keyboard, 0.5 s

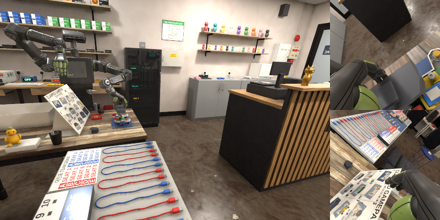R -710 137 1131, 0 100 0, 41 0 -91, 96, tips 15 -12 123, 21 106 124, 4 106 125, -13 107 122, -28 104 102. L -352 406 1204, -2 100 0, -93 -2 -36, 63, tips 15 -7 124, 24 -85 125, 6 -85 125, -10 -44 55, -22 -42 50. Base. Camera 1244, 1 32 95, 100 -4 0

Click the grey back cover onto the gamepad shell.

R> a1 L> d6 f4 s69 x14 thumb 3 -28 -11 index -1 14 -3 middle 0 13 -4 ring 0 1 2 little 0 1 1
